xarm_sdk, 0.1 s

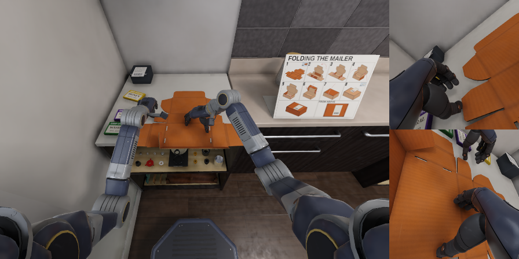R 561 -21 16, 3 1 -100, 44 90 2, 93, tips 15 -8 124, 21 101 125, 4 100 125, -12 101 122, -28 101 104. L 653 195 36, 41 0 -91, -91 1 -41, 30, tips 10 -24 124, 21 -69 125, 4 -70 125, -12 -70 122, -28 -72 109. Base. Camera 106 -1 554, 63 -1 -77, -2 -100 0
right.set_servo_cartesian([561.3, -20.7, 15.9, 178.6, 1.0, 153.6])
right.set_gripper_position(825)
right.move_thumb(15.2, -7.8, 124.0)
right.move_index(21.1, 100.8, 124.8)
right.move_middle(4.4, 100.0, 125.3)
right.move_ring(-12.5, 100.6, 121.7)
right.move_little(-28.2, 100.8, 104.3)
left.set_servo_cartesian([652.9, 194.7, 35.5, -155.9, 0.3, -90.7])
left.set_gripper_position(269)
left.move_thumb(9.8, -24.1, 124.2)
left.move_index(20.8, -69.4, 125.4)
left.move_middle(4.1, -69.5, 125.4)
left.move_ring(-12.4, -69.9, 121.7)
left.move_little(-27.7, -72.3, 109.1)
base.move(0.0, 0.0, 0.0)

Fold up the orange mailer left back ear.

right.set_servo_cartesian([559.9, -22.2, 1.3, 180.3, 0.3, 153.7])
right.set_gripper_position(690)
right.move_thumb(14.1, -0.1, 125.4)
right.move_index(21.0, 100.9, 124.8)
right.move_middle(3.4, 100.0, 126.3)
right.move_ring(-12.5, 100.5, 121.7)
right.move_little(-28.2, 101.4, 104.2)
left.set_servo_cartesian([652.9, 186.1, 48.4, -156.1, -0.1, -90.8])
left.set_gripper_position(288)
left.move_thumb(19.4, -21.7, 125.1)
left.move_index(20.8, -69.5, 125.4)
left.move_middle(4.1, -69.7, 125.5)
left.move_little(-27.6, -72.2, 109.1)
